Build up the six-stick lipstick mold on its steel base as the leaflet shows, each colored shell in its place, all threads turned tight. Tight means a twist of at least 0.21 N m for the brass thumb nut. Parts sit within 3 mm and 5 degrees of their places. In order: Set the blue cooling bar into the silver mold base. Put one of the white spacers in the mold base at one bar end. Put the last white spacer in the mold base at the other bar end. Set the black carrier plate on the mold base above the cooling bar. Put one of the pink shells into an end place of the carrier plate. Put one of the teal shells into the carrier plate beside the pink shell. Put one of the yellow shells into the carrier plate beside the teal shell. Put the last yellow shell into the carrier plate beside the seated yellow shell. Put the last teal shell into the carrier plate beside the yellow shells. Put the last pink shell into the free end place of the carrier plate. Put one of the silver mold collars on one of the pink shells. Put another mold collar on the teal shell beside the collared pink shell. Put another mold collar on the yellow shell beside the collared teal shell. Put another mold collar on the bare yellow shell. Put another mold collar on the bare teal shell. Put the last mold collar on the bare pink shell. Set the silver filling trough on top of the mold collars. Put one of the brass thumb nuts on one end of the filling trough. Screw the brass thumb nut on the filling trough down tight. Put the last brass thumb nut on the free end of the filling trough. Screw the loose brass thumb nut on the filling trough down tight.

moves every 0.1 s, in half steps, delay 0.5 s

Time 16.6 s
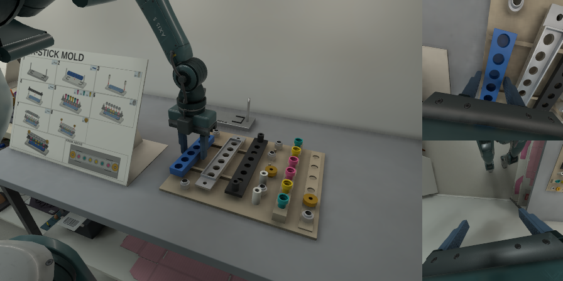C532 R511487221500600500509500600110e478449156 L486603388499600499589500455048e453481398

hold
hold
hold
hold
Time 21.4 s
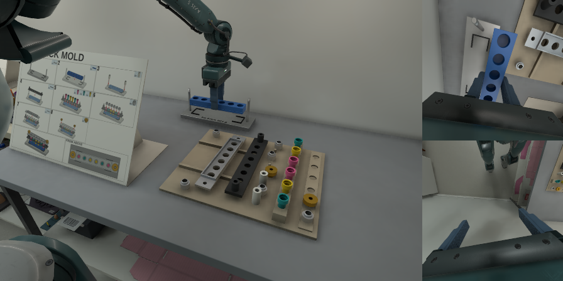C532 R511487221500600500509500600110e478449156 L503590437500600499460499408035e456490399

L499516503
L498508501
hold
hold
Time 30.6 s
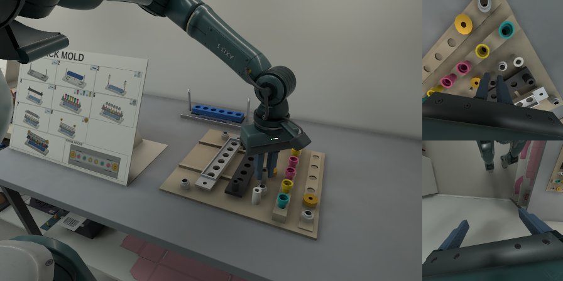C532 R512487221500600500509500600110e478449156 L527599363500600500403500475016e471505397

L461480597500476500500
L458480597501476502500
L456480596501474502500
L453480595500474500500e473478496
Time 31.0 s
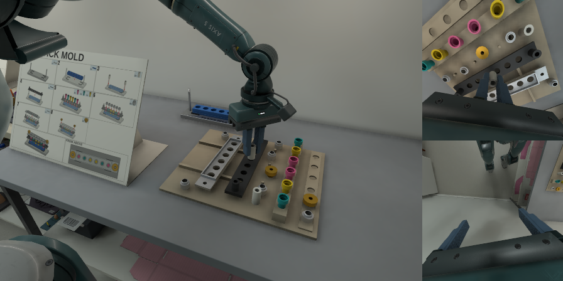C532 R511487221500600500509500600110e478449156 L521592380500600499408500461016e462494399

L450478594502474499500e473482496
L451480591502474499500
L448480591500474500500
L447480589500474500500
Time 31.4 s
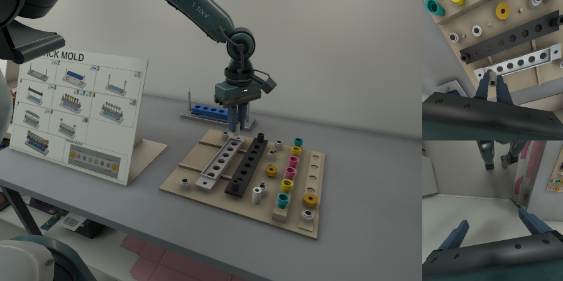C532 R511487221500600500509500600110e478449156 L513588400500600499416500445016e455485399

L443478589501474502500
L443480584501476502500
L443482584500476500500
L446484578500478500500
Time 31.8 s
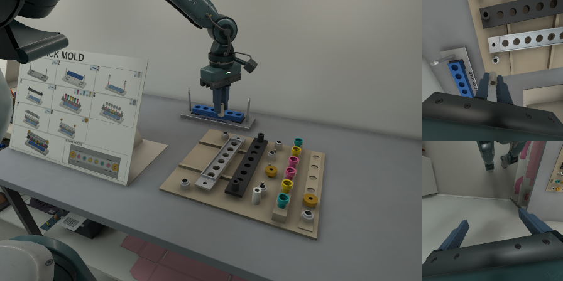C532 R511487221500600500509500600110e478449156 L503583422500600500430500429016e449481398

L454488567500480500500
L461490559503482501500
L467494549503486501500
L476500535500490500500
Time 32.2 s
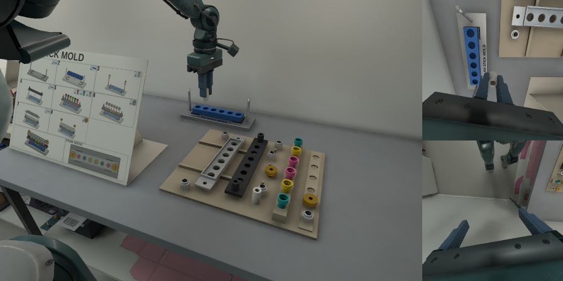C532 R511487221500600500509500600110e478449156 L493580439500600500442500418016e447480398

L484506525500494500500
L491506514501496502500
hold
hold
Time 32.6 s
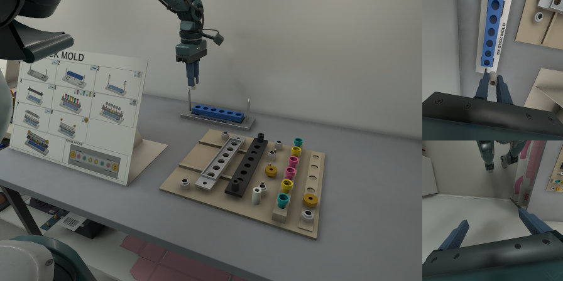C532 R511487221500600500509500600110e478449156 L482577455500600500456500410016e449484399

hold
hold
hold
L500502500499500498500
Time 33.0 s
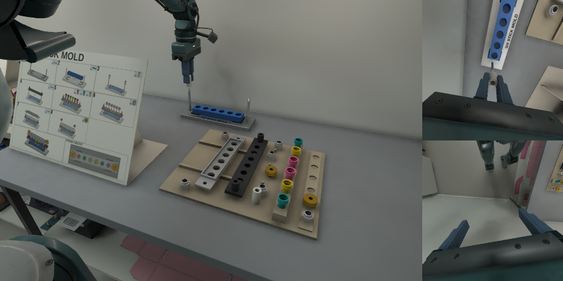C532 R511487221500600500509500600110e478449156 L479577459500600500460500408016e451487399

L501506502
L501508502
L501510502
L500512500
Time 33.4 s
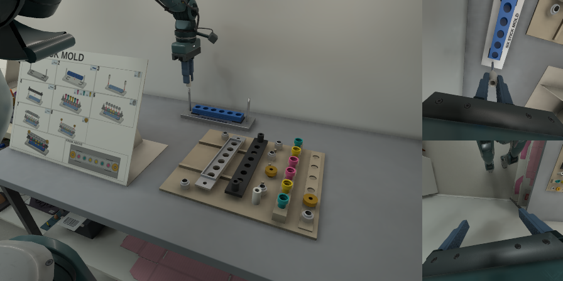C532 R511487221500600500509500600110e478449156 L479577459500600500460500408016e451487399

L500512500
L500512500
L500512500
L500512500
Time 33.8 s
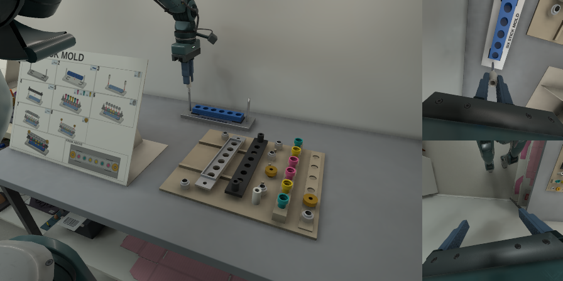C532 R511487221500600500509500600110e478449156 L479578460500600500460500408016e451488399

L500510500
L502512499
L500512500
L500512500
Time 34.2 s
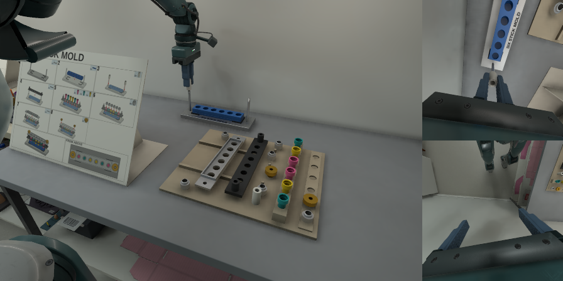C532 R511487221500600500509500600110e478449156 L479581460500600500460500408016e452489399

L500512500
L500512500
L500512500
L500510500
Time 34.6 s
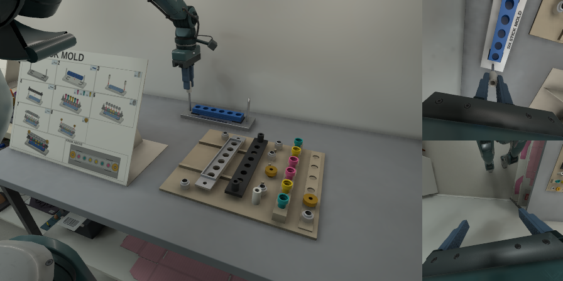C532 R511487221500600500509500600110e478449156 L479583459500600500460500408016e454491399

L500512500
L500512500
L500512500
L500512500
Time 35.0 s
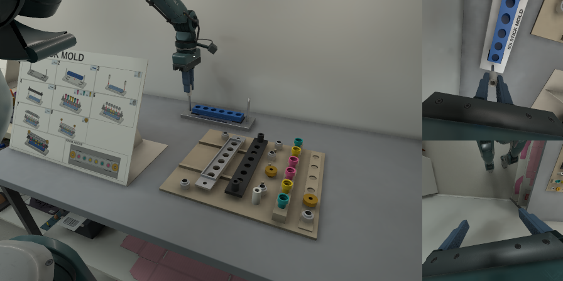C532 R511487221500600500509500600110e478449156 L479586459500600500460500408016e455492399

L500512500
L500512500
L500510500
L500512500
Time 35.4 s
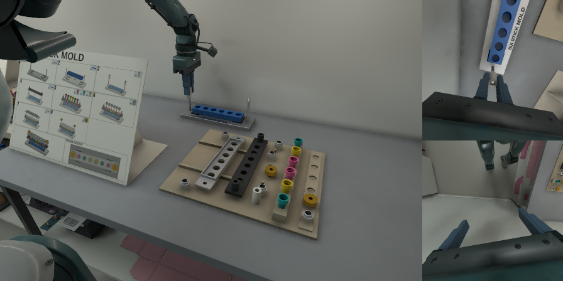C532 R511487221500600500509500600110e478449156 L479588459500600500460500408016e457494399

L498512501
L500512500
L500510500
L500512500
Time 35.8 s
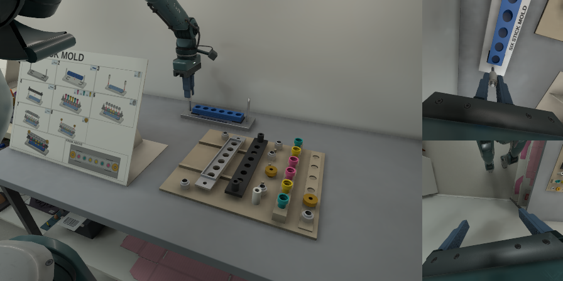C532 R511487221500600500509500600110e478449156 L479591459500600500460500408016e458495399

L501512502
L500512500
L500512500
L500512500
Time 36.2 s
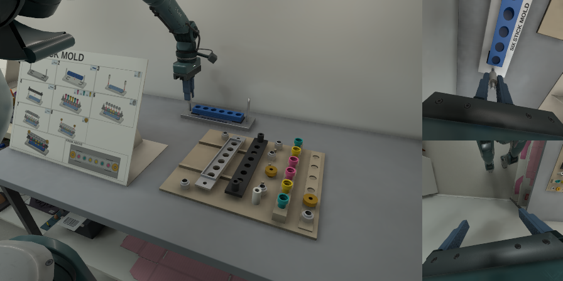C532 R511487221500600500509500600110e478449156 L479593459500600500460500408016e459497399

L500510500
L500510500
L500512500
L500512500
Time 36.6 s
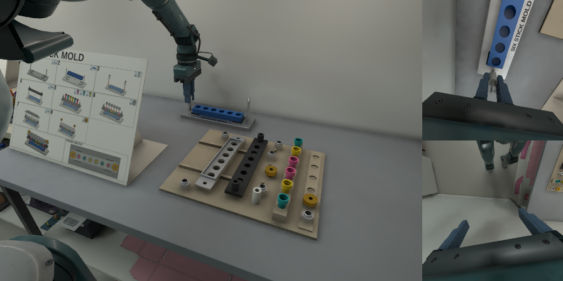C532 R511487221500600500509500600110e478449156 L479596459500600500460500408016e461500399

L500512500
L500510500
L500506500
hold
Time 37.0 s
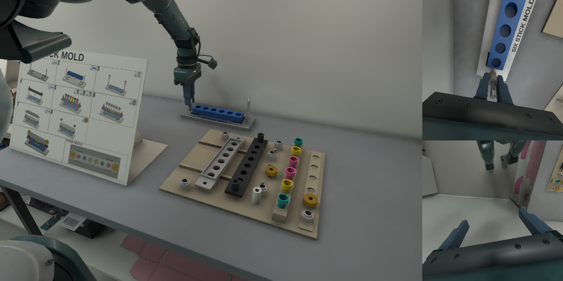C532 R511487221500600500509500600110e478449156 L479598459500600500460500408016e463502399

L500502500
hold
hold
L500500500500500500513
